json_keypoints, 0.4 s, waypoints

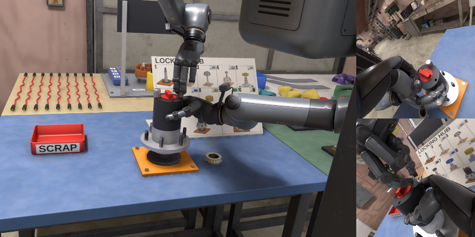R 478 18 164, 41 87 -26, 91 -42 0, 77, tips 17 1 124, 28 94 125, 6 95 124, -17 94 121. L 472 -16 235, 0 0 -100, 71 -70 0, 11, tips 17 -33 123, 25 -61 124, 6 -59 124, -13 -40 60. Base. Camera -294 539 505, 76 -55 -36, -56 -83 8
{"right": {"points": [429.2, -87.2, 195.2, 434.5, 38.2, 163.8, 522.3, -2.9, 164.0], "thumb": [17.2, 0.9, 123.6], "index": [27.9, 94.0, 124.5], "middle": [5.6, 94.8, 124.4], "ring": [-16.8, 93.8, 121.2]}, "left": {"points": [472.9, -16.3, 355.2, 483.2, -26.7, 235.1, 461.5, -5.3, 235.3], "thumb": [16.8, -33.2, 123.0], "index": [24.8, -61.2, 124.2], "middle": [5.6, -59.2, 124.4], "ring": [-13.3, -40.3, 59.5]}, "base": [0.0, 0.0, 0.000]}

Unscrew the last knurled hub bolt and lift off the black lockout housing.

{"right": {"points": [429.2, -87.5, 195.2, 441.2, 34.9, 164.1, 515.5, 0.0, 164.0], "thumb": [20.2, 42.6, 118.9], "index": [28.9, 70.0, 124.5], "middle": [4.6, 80.8, 123.4], "ring": [-20.8, 87.8, 121.2]}, "left": {"points": [472.1, -14.0, 355.0, 482.4, -13.5, 235.0, 462.5, -15.6, 235.0], "thumb": [18.8, -48.9, 118.0], "index": [23.8, -53.3, 121.9], "middle": [5.6, -51.2, 121.2], "ring": [-13.2, -41.3, 57.1]}}
